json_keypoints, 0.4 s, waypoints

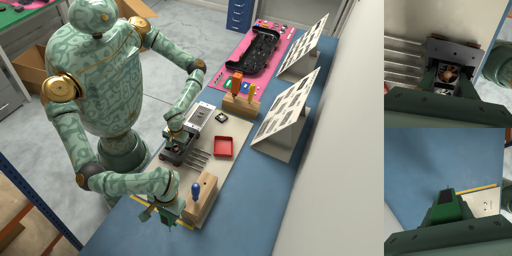R 563 -359 191, -1 0 -100, -100 1 1, 42. L 389 -9 34, 0 0 -100, -100 1 0, 56. Base. Camera 803 -659 1057, -30 59 -75, 89 46 1
{"right": {"points": [564.3, -358.5, 311.0, 594.1, -358.9, 190.7, 532.2, -358.2, 191.3]}, "left": {"points": [388.6, -8.4, 154.5, 351.1, -8.2, 34.3, 427.0, -9.0, 34.6]}, "base": [0.0, 0.0, 0.000]}

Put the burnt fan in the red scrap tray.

{"right": {"points": [564.1, -358.2, 312.1, 588.8, -358.6, 191.9, 537.2, -358.0, 192.3]}, "left": {"points": [388.6, -8.3, 155.3, 374.4, -8.4, 35.2, 403.7, -8.8, 35.4]}, "base": [0.1, -0.1, 0.000]}
